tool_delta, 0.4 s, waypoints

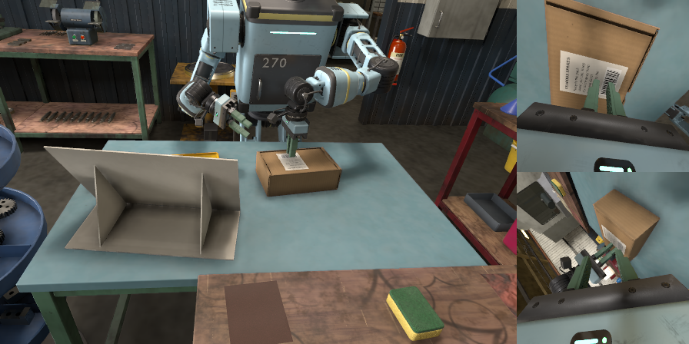R -12 462 988, 80 39 -46, -14 86 49, 44. L 139 524 964, 0 100 0, -26 0 97, 14. Base. Camera 627, 3 53 84, 100 -6 0

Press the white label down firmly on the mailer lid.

R500501500500500500500 L500517518500500500500 B500500500
